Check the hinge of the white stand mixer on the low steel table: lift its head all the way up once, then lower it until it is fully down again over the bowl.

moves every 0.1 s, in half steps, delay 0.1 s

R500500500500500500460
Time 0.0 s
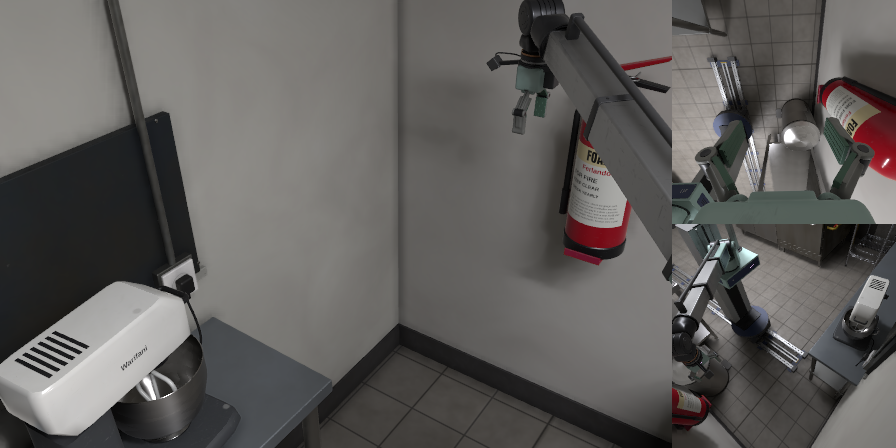C532 R594642575500600500562500579096e598592552

R486504489500502502460
R465512472496504507460
R435522449495506513466
R411530429494508517500
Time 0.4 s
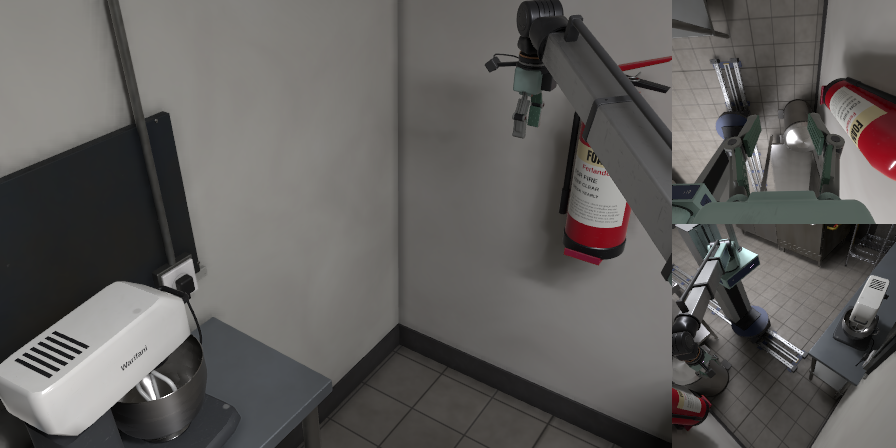C532 R590643572497600499563503578056e596593549

R393536417493512521500
R384538411491512523500
R381538408490514525500
R381538408490514525500
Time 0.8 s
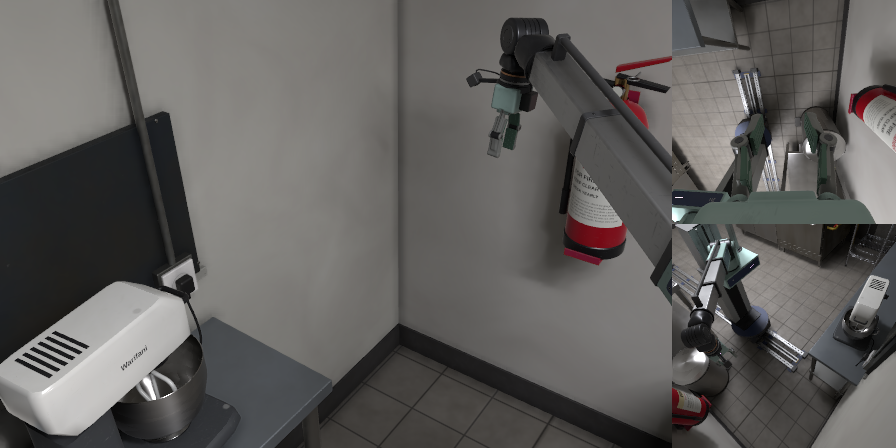C532 R573649559485599495567513573053e586599538

R379538408490514526500
R379538410490514526500
R379538410488514526500
R379538410488514528500
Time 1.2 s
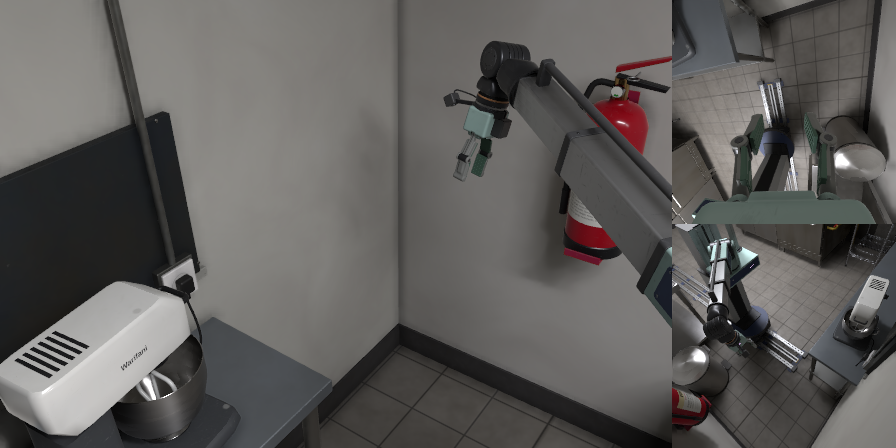C532 R556654546473596492569525568053e579605528

R378538412490514528500
R378538412489516530500
R376536413489516530500
R376534413487516530500
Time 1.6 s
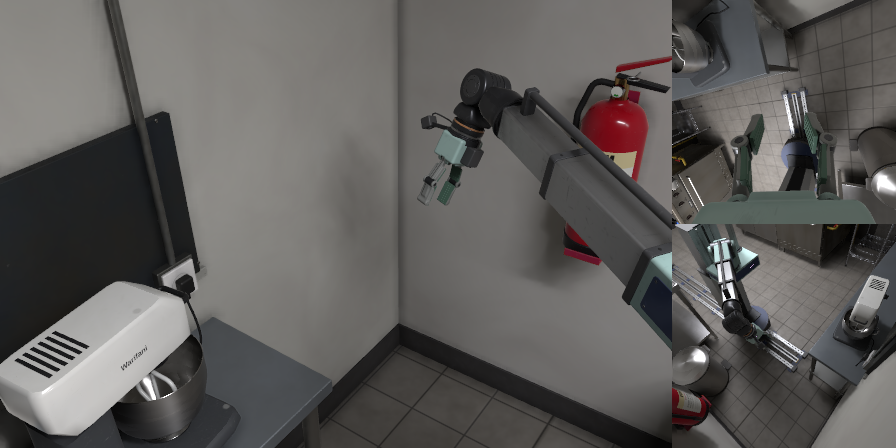C532 R537661532458590490570539560053e570613516

R375534415487518532500
R375534417486518534500
R373534419486518534500
R373534419486518536500
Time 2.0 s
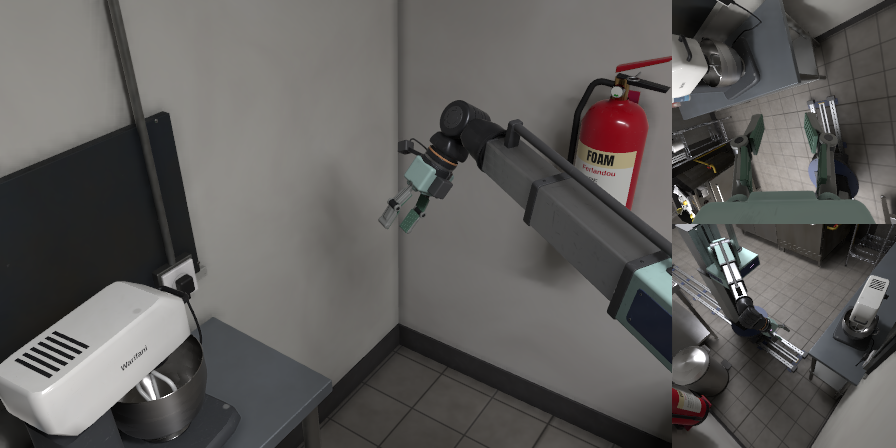C532 R514667517441580488566557549053e559625501

R370534420486520538500
R372532423485522540500
R371530426485522540500
R368530430485524542500
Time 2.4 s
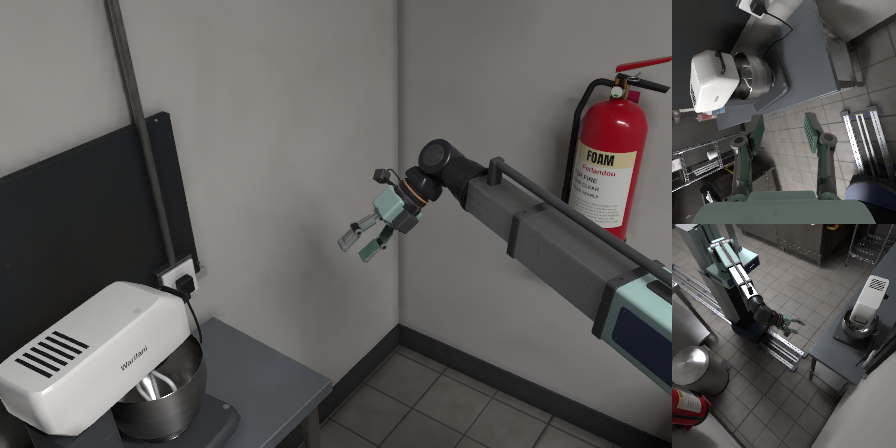C532 R494672504424565490558573537053e549637488

R371526437484524544500
R376526442484524546500
R382522449484524546500
R387518457484524546500
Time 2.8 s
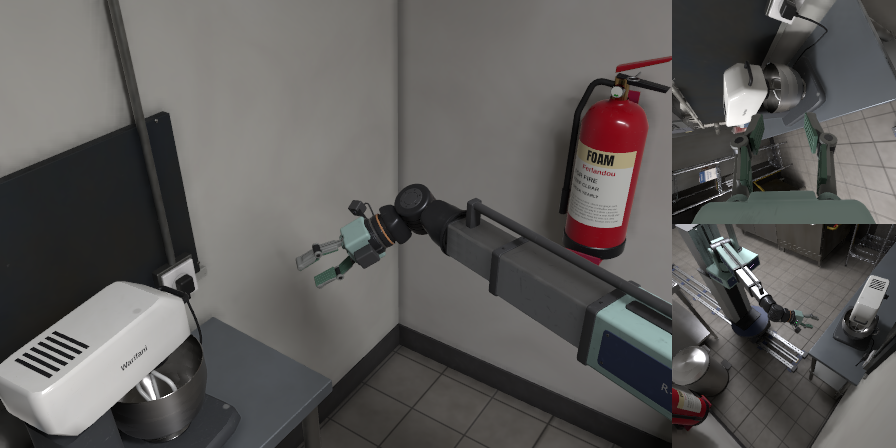C532 R474676494410544495542588523053e539650477

R395516467484526546500
R401514474484526544500
R410510482484526544500
R414508489482524543500
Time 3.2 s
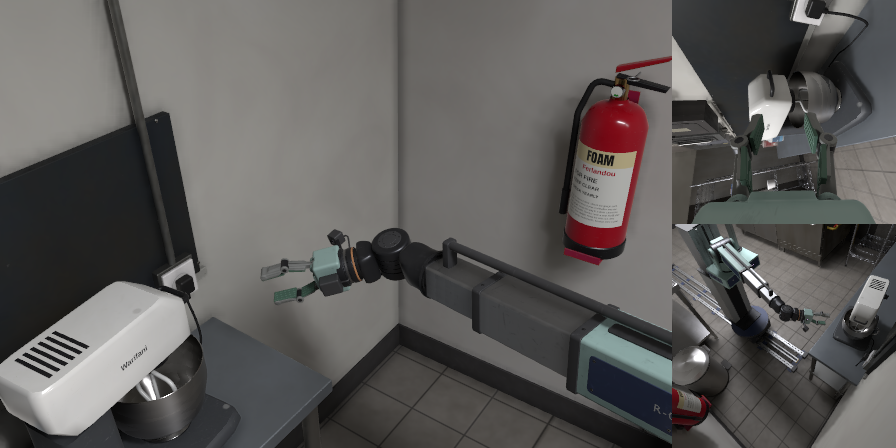C532 R459678489403524504524596512053e532660469

R427506496483522539500
R444504502486520534500
R463502502490514525500
hold
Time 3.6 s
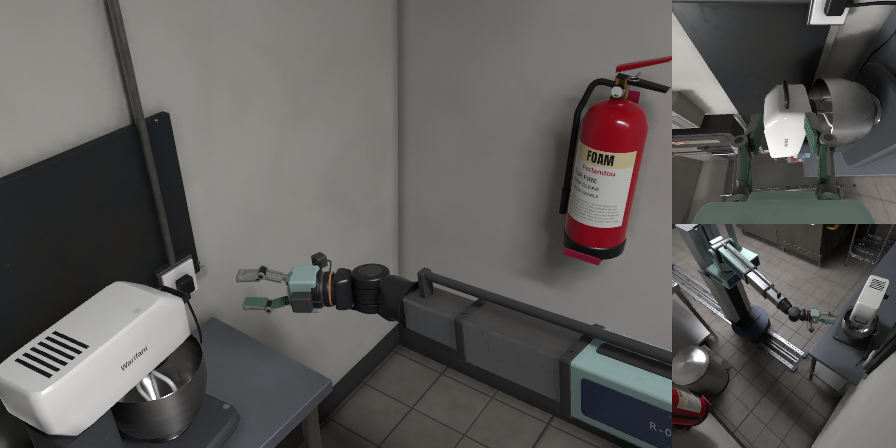C532 R448679489401504514505600501053e522671463

hold
R498500502
hold
hold
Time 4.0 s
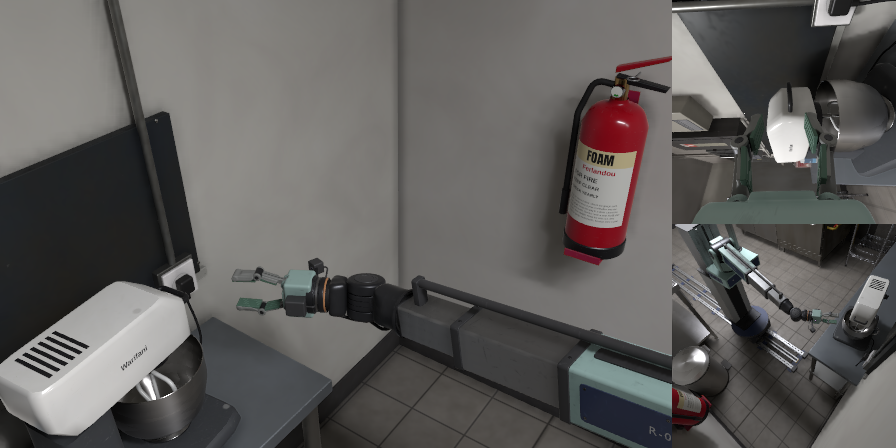C532 R446679489401500517500600500053e520674462

R494500501
R467506501
R432514501
R396518506
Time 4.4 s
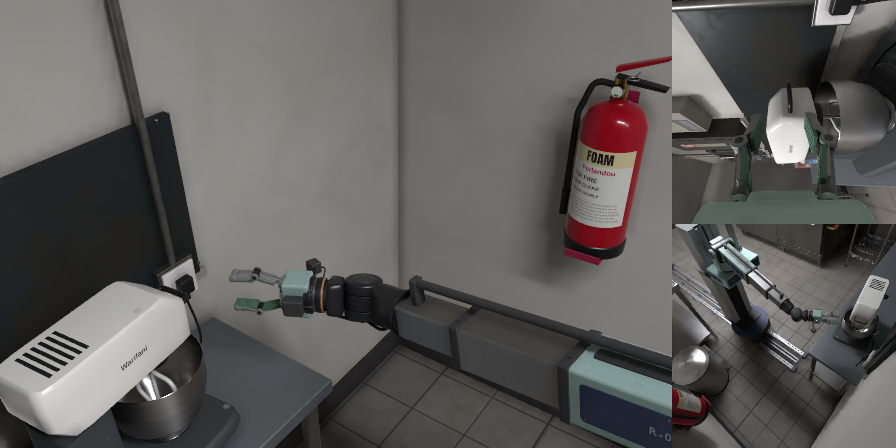C532 R442680489401500517500600500053e516675463

R377516510
R380510513
R399506513
R424502510
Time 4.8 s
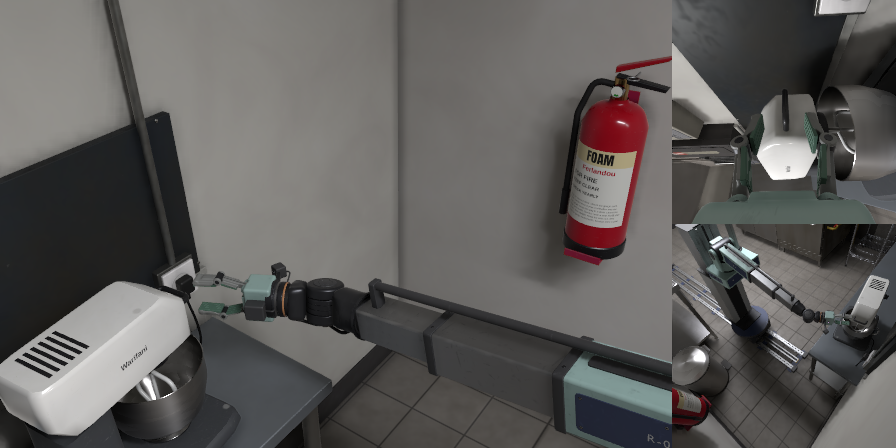C532 R426682490401500516500600500053e503677465

R447502509
R469500503
hold
hold
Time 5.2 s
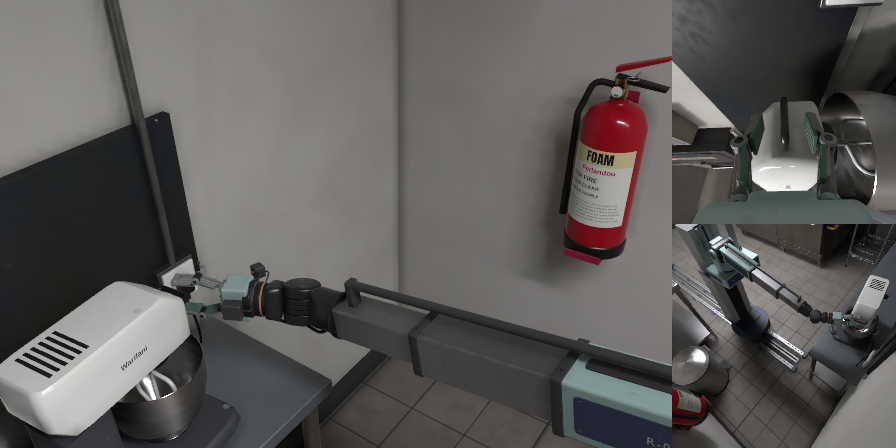C532 R417682492401500516500600500053e492677467

hold
hold
R500500502500500500460
R500500502500500500460
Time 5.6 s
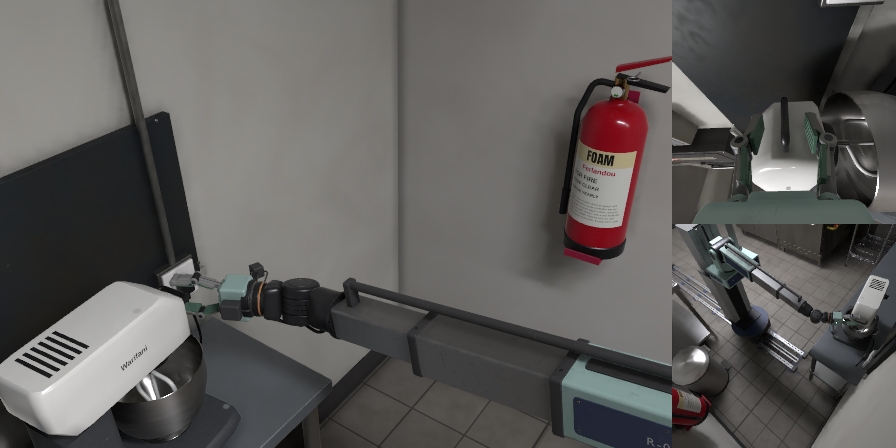C532 R417682492401500516500600500053e492677467

R500500502500500500460
R500500500500500500461
hold
hold
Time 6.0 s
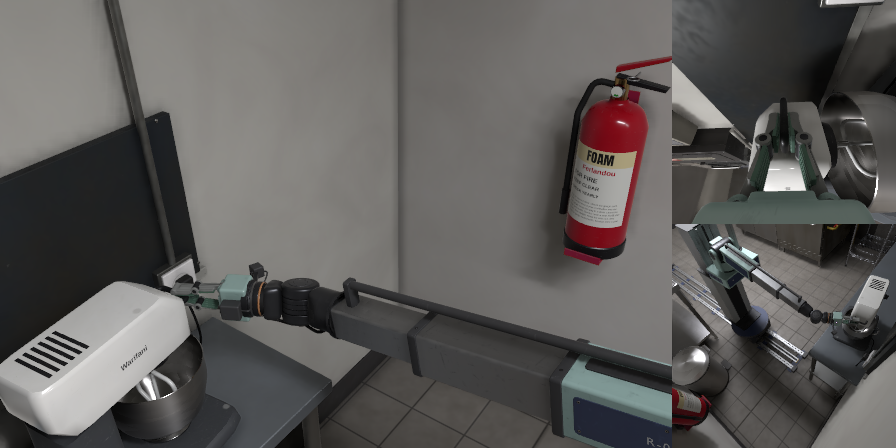C532 R417682492401501516501600500011e492677467

hold
hold
R497474495509500496500
R492446488518500492500
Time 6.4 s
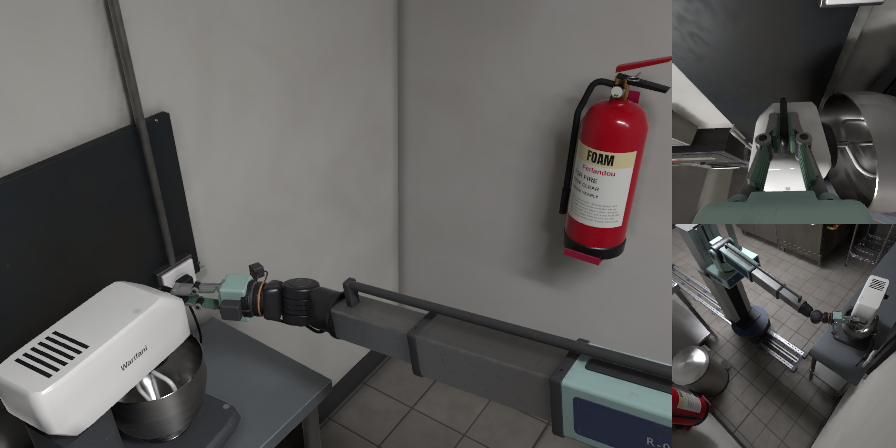C532 R417682492401501516501600500011e492677467

R487412477530500484500
R481386467537500482500
R475372456542500478500
R470370448542498478500
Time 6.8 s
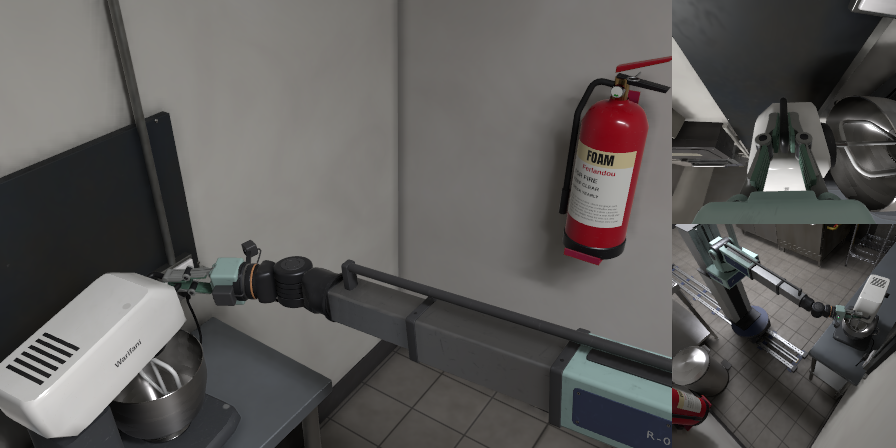C532 R415670489402507517510598515011e491666464

R466374439544498479500
R464380433544498479500
R459386425544498479500
R455392418544498477500
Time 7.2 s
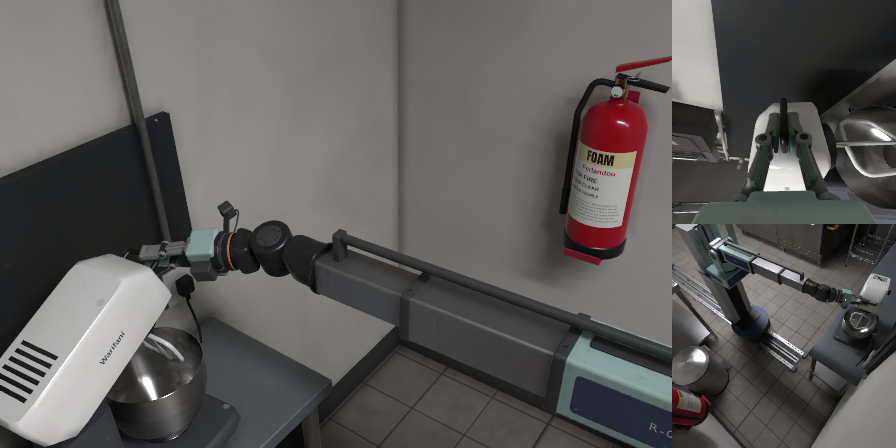C532 R410651480403516520523590537011e487645456

R451398414544498477500
R448406409542498477500
R451420414537498480500
R458436423532498485500
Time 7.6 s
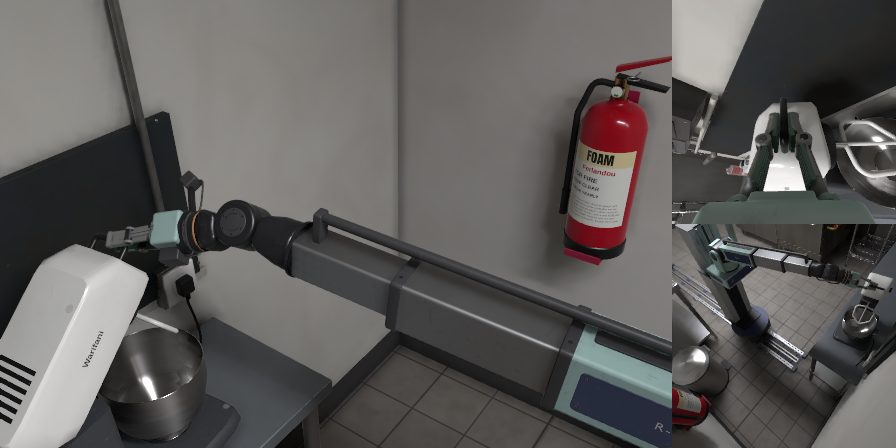C532 R402635466406524525535573559011e477624440

R468454440523498489500
R477470456516498493500
R488482473509498496500
hold
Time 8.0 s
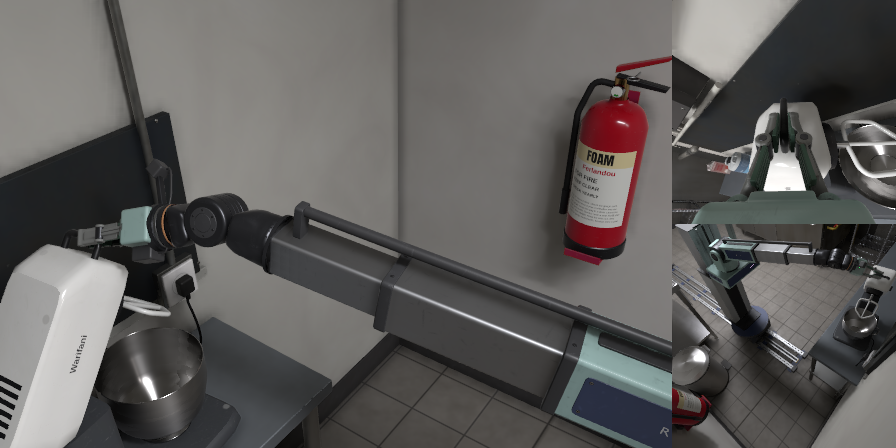C532 R398629459408527527538565566011e473619433

hold
hold
hold
R510508510492500507500
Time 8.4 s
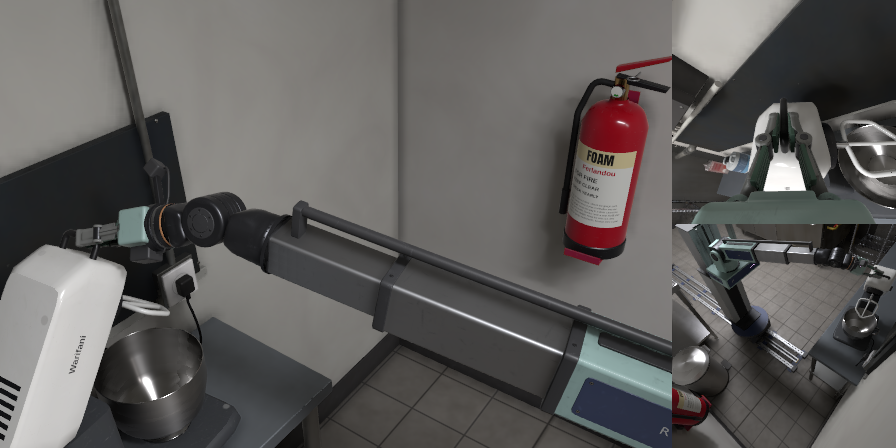C532 R398629459408527528539564567011e473618432

R521524533483500511500
R536548559471500518500
R550572581463500520500
R554590590458500523500
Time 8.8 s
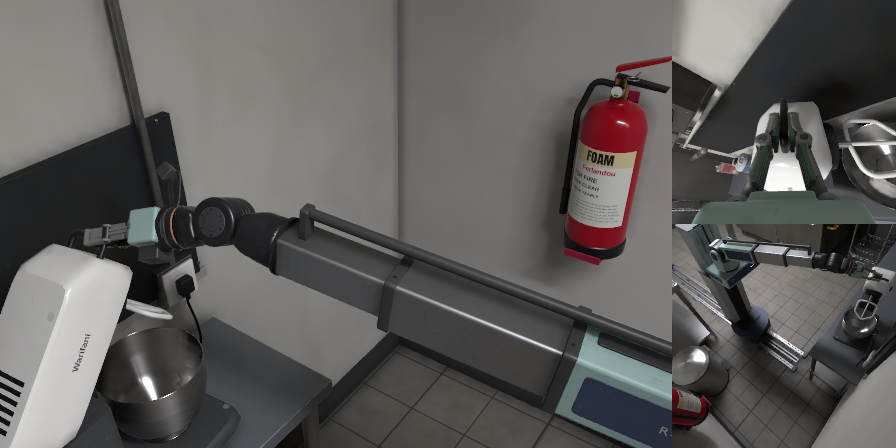C532 R402634465406522524533574558011e477625440

R552598587456500523500
R549604583456500523500
R545612575456500523500
R540616568456500523500
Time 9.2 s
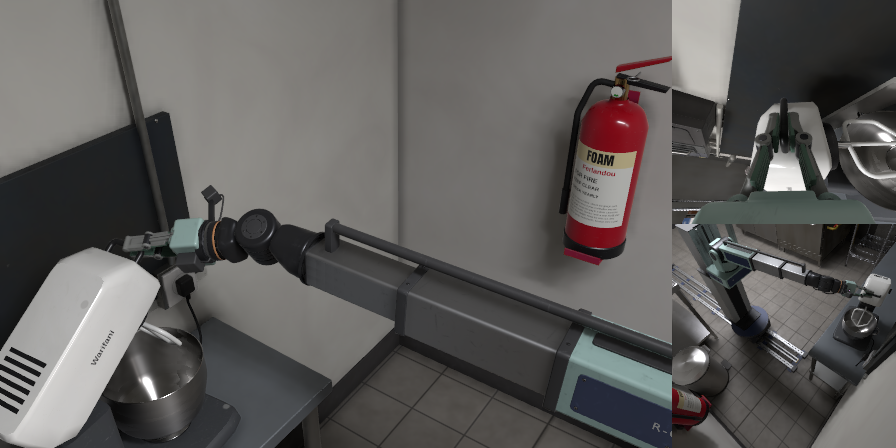C532 R409647477403515520523588541011e483637451

R536622561456500523500
R531628554456500523500
R527628547456500523500
R521618535461500520500
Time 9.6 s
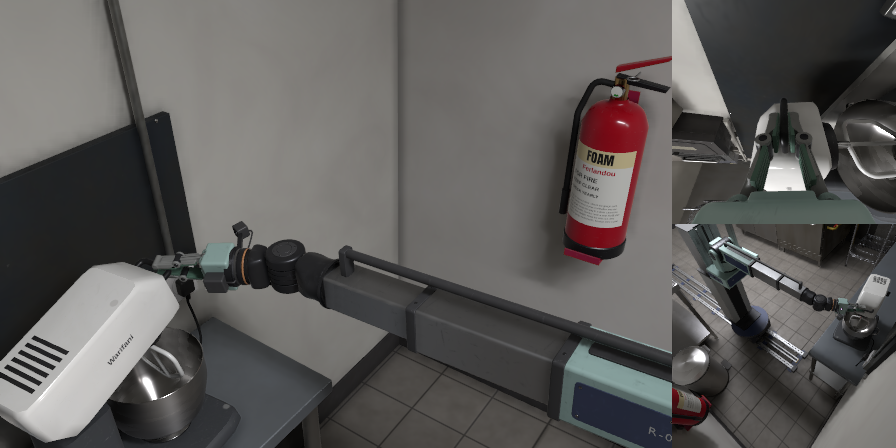C532 R415667488402505517508598516011e490662463

R515602526467500517500
R509578516475500511500
R506556510482500506500
R503532505
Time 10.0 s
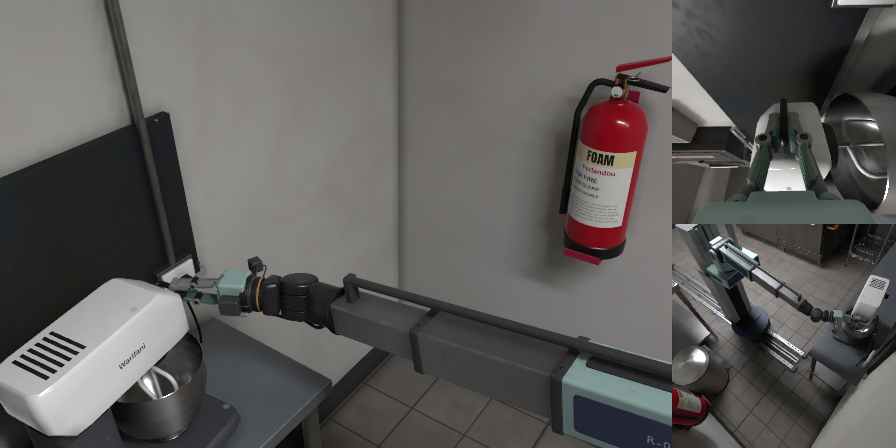C532 R417681492401500517500600500011e492677467

hold
hold
hold
R500510500500500500540
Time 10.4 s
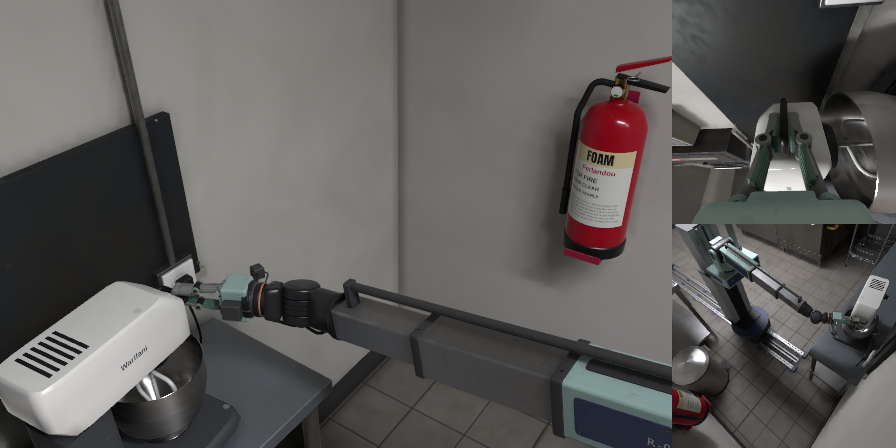C532 R417682492401499517499600499011e492678467

R500510500500500500540
R500510500500500500540
R500502500500500500527
hold
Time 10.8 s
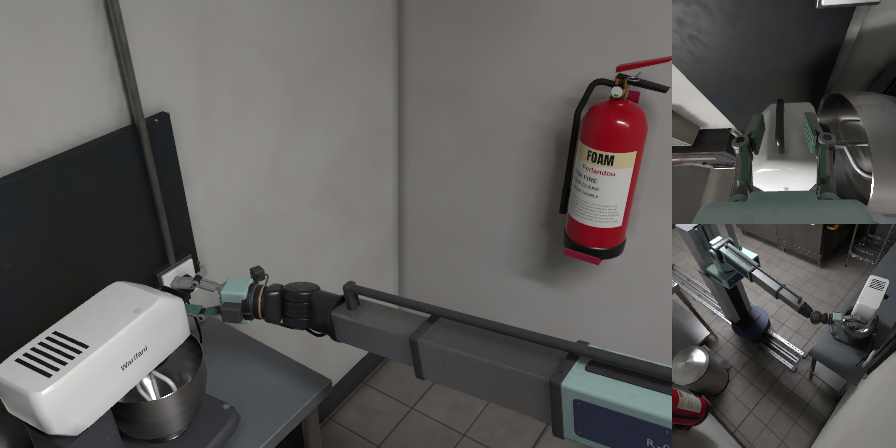C532 R417683492401499517499600499053e492679467

hold
R504500499
R534500493
R570500487
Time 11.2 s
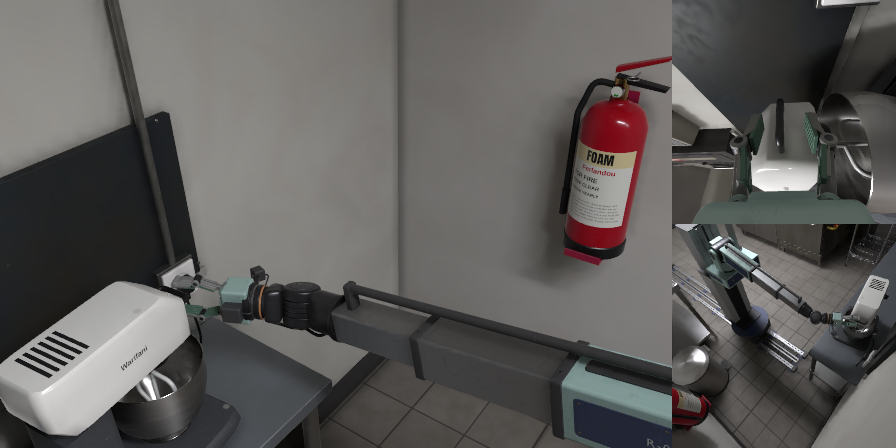C532 R417683492401499517499600499053e492679467

R607500481
R628500477
R626502479
R611502481
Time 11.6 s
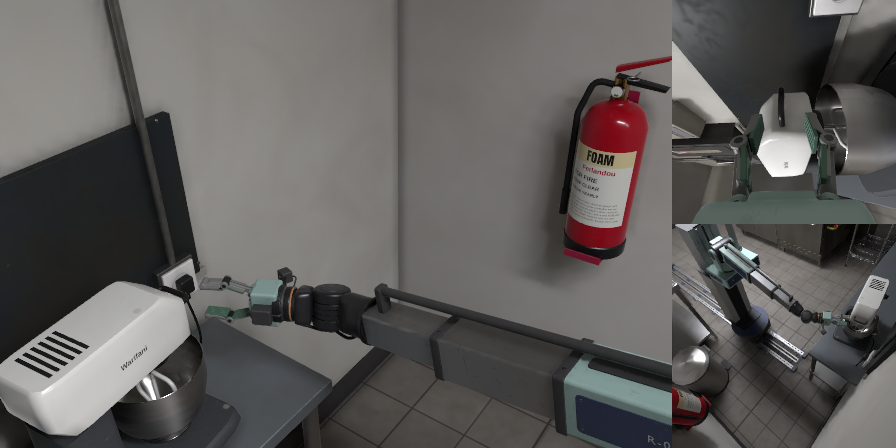C532 R433683489401499517499600499053e505679464

R574500488
hold
hold
hold
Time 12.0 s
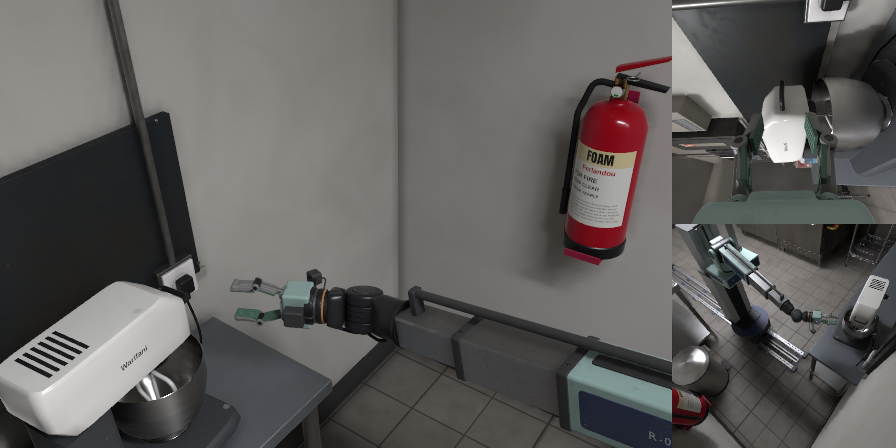C532 R445683487401499517499600499053e519679461

hold
R500500500
hold
hold
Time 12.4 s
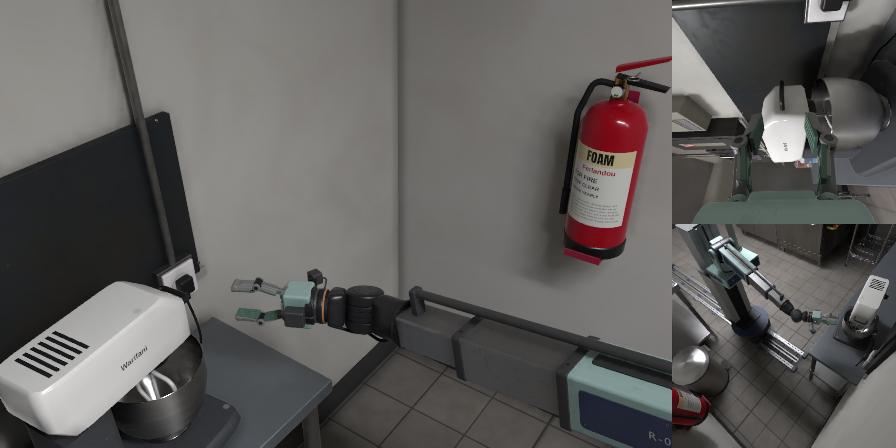C532 R445683487401499517499600499053e519679461

hold
hold
hold
hold
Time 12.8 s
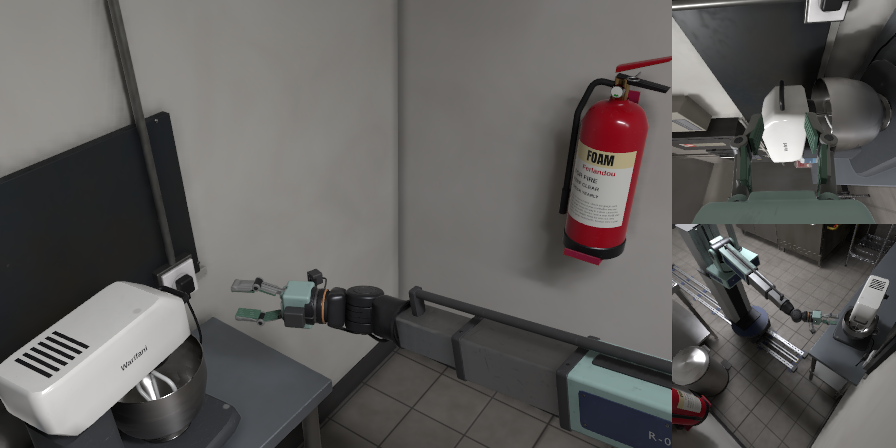C532 R445683487401499517499600499053e519679461

hold
hold
hold
hold
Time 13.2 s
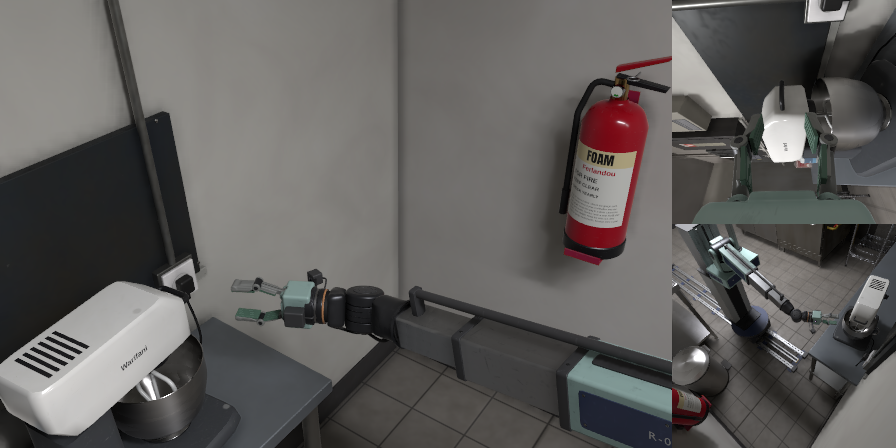C532 R445683487401499517499600499053e519679461

hold
hold
hold
hold
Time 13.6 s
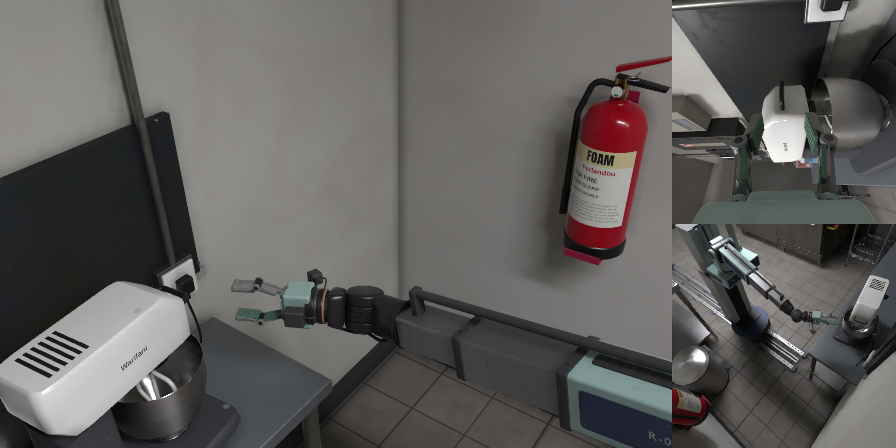C532 R445683487401499517499600499053e519679461

done
